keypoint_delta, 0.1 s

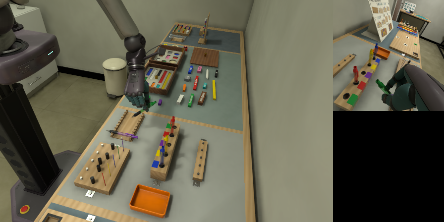R -45 506 621, 32 94 -8, -25 0 -97, 0, tips 15 36 124, 16 57 126, 6 44 66, -10 42 59, -21 40 54. Base. Camera 649, 3 64 77, 100 -5 0

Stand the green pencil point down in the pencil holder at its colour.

R500497507543481493541480484t500505499i501495498m500500500r500500500l501500499 B500500500
